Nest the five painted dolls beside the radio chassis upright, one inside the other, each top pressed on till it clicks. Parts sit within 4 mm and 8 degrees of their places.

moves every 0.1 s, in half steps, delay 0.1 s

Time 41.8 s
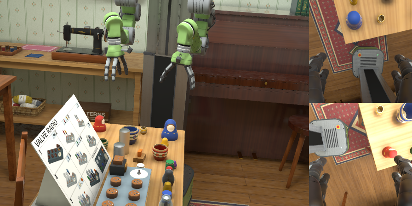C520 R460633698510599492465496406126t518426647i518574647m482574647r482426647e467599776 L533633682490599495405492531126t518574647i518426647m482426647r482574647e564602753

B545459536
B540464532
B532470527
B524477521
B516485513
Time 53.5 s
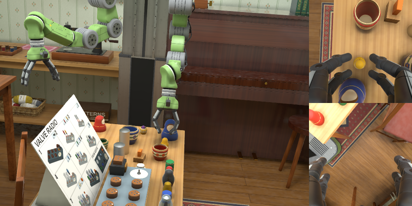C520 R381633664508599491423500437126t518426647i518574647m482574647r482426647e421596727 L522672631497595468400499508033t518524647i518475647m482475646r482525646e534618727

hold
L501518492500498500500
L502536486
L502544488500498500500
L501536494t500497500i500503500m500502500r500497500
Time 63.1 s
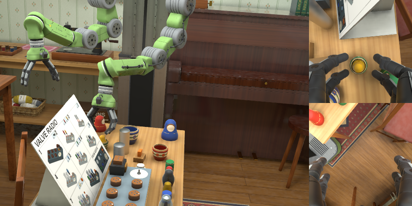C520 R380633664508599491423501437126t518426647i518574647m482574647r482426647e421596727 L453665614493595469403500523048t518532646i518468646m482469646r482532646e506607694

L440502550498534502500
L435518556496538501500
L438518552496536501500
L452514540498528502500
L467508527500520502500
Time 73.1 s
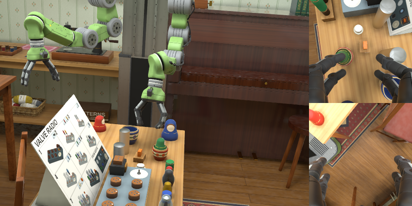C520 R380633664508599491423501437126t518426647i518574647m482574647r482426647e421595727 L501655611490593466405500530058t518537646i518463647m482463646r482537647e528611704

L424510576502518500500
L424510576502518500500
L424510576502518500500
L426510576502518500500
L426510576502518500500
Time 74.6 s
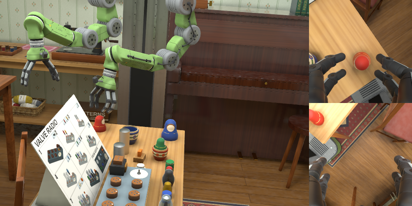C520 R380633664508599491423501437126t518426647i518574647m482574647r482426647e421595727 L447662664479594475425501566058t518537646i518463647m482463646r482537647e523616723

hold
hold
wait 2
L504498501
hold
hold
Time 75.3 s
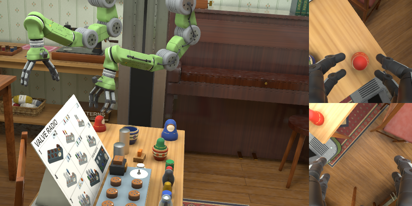C520 R380633664508599491423501437126t518426647i518574647m482574647r482426647e421595727 L447663664478594475425500566058t518537646i518463647m482463646r482537647e523616723

hold
L495514493
L490532486498500500500
L490546488
L495552493t500497500i500503500m500503500r500497500
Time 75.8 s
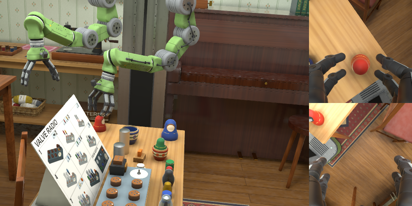C520 R380633664508599491423501437126t518426647i518574647m482574647r482426647e421595727 L445667662478594475425500566058t518537646i518463647m482463646r482537647e522616722

L498548498500500500500t500492500i500508500m500508500r500492500
L502536500t500497500i500504500m500504500r500496500
L504520503t500487497i500519496m500519496r500481496
Lt500497500i500503500m500503500r500497500
Lt500496501i500503501m500499501r500497501
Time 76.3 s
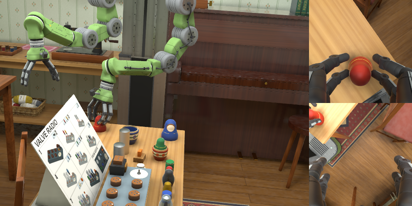C520 R380633664508599491423501437126t518426647i518574647m482574647r482426647e421595727 L445677662478594475425500566036t518527645i518475645m482472646r482528646e521618722

Lt500494499i500509498m500513497r500486497
Lt500483494i500526490m500529490r500471489
Lt500501500i500498500m500503500r500499500
hold
hold
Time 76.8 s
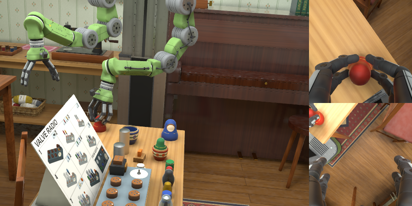C520 R380633664508599491423501437126t518426647i518574647m482574647r482426647e421595727 L445677662478594475425500566019t518520644i518485643m482472646r482527647e521619722

L502476500i500493502m500503500
L507454497500498502500m500504500
L528438481500494500500r500497500
L553434465500492500500m500505499
L570432449500490500500r500496499
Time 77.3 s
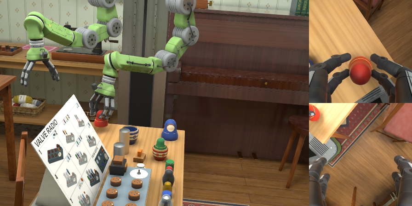C520 R380633664508599491423501437126t518426647i518574647m482574647r482426647e421595727 L448667659478594474423500564036t518526646i518474647m482472647r482529647e522617722

L579438445500488500500m500505499
L581442441500486498500r500495498
L582446439500486498500
L584450438500488498500m500505499r500494499
L586458438500488498500r500494499
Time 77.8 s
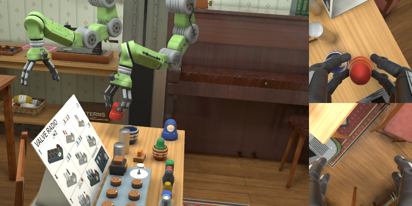C520 R380633664508599491423501437126t518426647i518574647m482574647r482426647e421595727 L468652644481594472417499556036t518526646i518474647m482472647r482528647e526614720

L589466434500486498500m500506499
L591476433500484498500r500493499
L593486433500484500500
L593494433498486500500
L593504433498486498500m500507498
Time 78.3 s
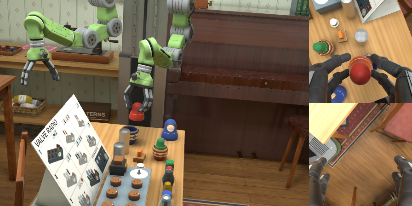C520 R380633664508599491423501437126t518426647i518574647m482574647r482426647e421595727 L491645626484594471411499545036t518526646i518474647m482472647r482528647e527610713

L593512435498486498500r500493498
L588514436500486498500r500492498
L581514441500486500500m500507498
L565510455498490500500m500508498
L544508469498494500500r500492498
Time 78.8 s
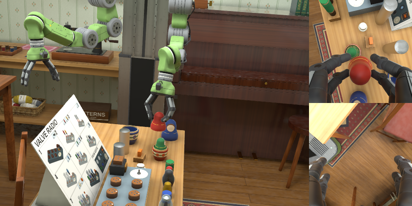C520 R380633664508599491423501437126t518426647i518574647m482574647r482426647e421595727 L514648609488594470406499534036t518526646i518474647m482472647r482528647e531609703

L523502486498496498500
Lr500491498
Lm500509498
hold
hold
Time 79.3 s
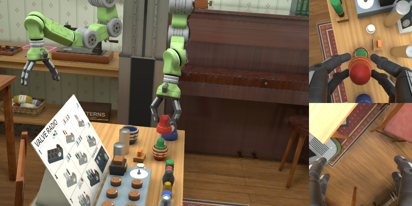C520 R380633664508599491423501437126t518426647i518574647m482574647r482426647e421595727 L518649606489594469405500532036t518526646i518474647m482472647r482528647e532609700

hold
L500500502m500510498r500490498
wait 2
L500498502
hold
Lm500511498r500489498
hold
L497504491
L490512474r500489497
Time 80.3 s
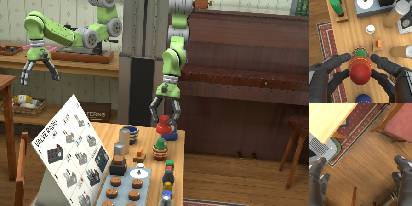C520 R380633664508599491423501437126t518426647i518574647m482574647r482426647e421595727 L518649606490594468405500532036t518526646i518474647m482472647r482527647e532609700

L488526463
L490540464m500512497
L494550477r500489497
L497552491
L500544502r500488497
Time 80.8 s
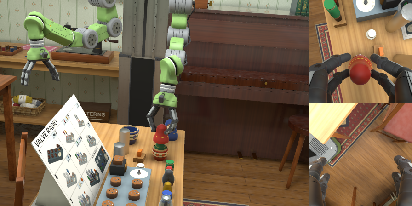C520 R380633664508599491423501437126t518426647i518574647m482574647r482426647e421595727 L515658598490595469405500532036t518526646i518474647m482472647r482527647e531608694

L501532504
L501522504m500513497
L502520502
L502518502m500513497
Lr500488497
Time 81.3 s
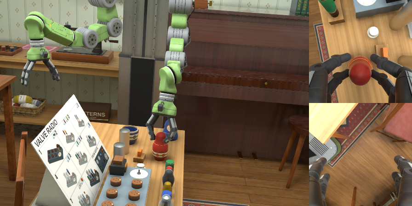C520 R380633664508599491423500437126t518426647i518574647m482574647r482426647e421595727 L515665598490594468405500532036t518526646i518474647m482473647r482527647e531611694

L502498502m500513497
L502474502
L500440502500500502500
L499406504m500513496
L485406526500502500500
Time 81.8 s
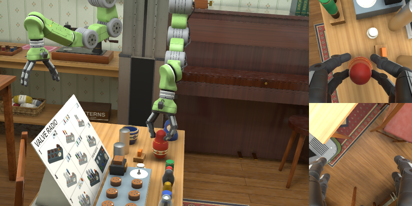C520 R380633664508599492423501437126t518426647i518574647m482574647r482426647e421595727 L515660598489594468405500532036t518526646i518474647m482473647r482527647e531610694

L462426556500506500500
L443454581502508500500m500513496
L437472590502508500500r500487497
L435486594502508500500
L434494596502510500500
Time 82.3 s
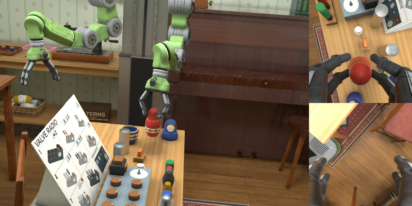C520 R380633664508599491423501437126t518426647i518574647m482574647r482426647e421595727 L505644612488594468407500536036t518526646i518474647m482473646r482527647e529609704

L435498594502510500500
L437500590502508500500
L448502578502506500500r500486496
L461504558502506500500
L478502535m500513497
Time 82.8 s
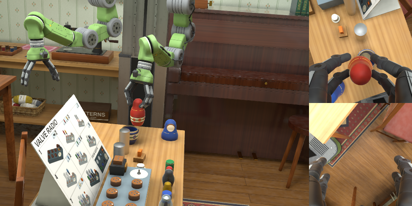C520 R380633664508599491423501437126t518426647i518574647m482574647r482426647e421595727 L489644635486594469410500543036t518526646i518474647m482473646r482527647e529611720

L491500515
hold
Lr500486496
hold
hold
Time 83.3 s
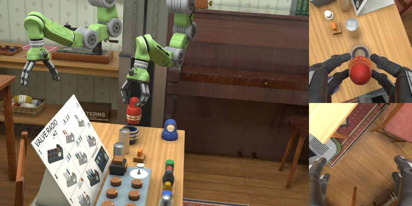C520 R380633664508599491423501437126t518426647i518574647m482574647r482426647e421595727 L485644640485594470410500544036t518526646i518474647m482473647r482527647e530612722

L496504489m500514496r500486496
L488510474
L484522467
L485534469r500485496
L491544480m500515496
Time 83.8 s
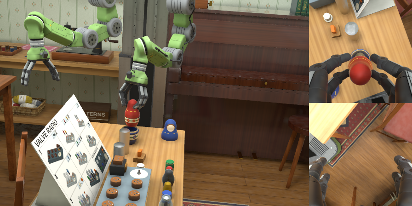C520 R380633664508599491423500437126t518426647i518574647m482574647r482426647e421595727 L483647635485594471410500544036t518526646i518474647m482473647r482527646e527612718

L497548493
L502550502
L503548505t500503501i500498500m500513497r500487497
L502540502t500508500i500492500m500506497r500494497
L502532498t500513500i500487500m500499498r500501498
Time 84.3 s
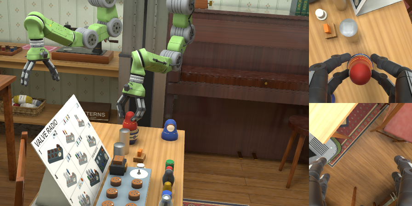C520 R380633664508599491423500437126t518426647i518574647m482574647r482426647e421595727 L482660632485594471410500544037t518527646i518474647m482473647r482527647e527615717

L500518498m500497499r500503499
Lm500495500r500505500
Lm500494500r500506500
Lm500492501r500508501
Lm500493501r500507501
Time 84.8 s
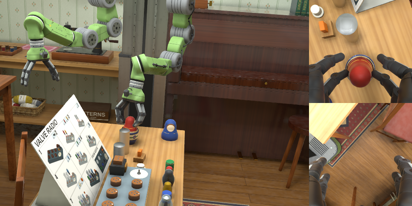C520 R380633664508599491423501437126t518426647i518574647m482574647r482426647e421595727 L482664632485594471410500544062t518539646i518461647m482468646r482532645e527616718

Lm500495501r500505501
L502498502
L502482502
L502458502t500501500i500498500m500498500r500502500
L508432503t500503500i500497500m500496500r500504500
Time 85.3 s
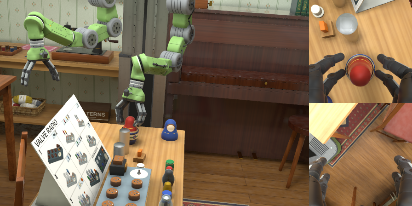C520 R380633664508599491423501437126t518426647i518574647m482574647r482426647e421595727 L482663632485594471410500544063t518539646i518461647m482461647r482539647e527616718

L515414509i500497500
L524434512500488500500
L532470516500472500500m500499500
L541500519502462498500
L551510523502460498500
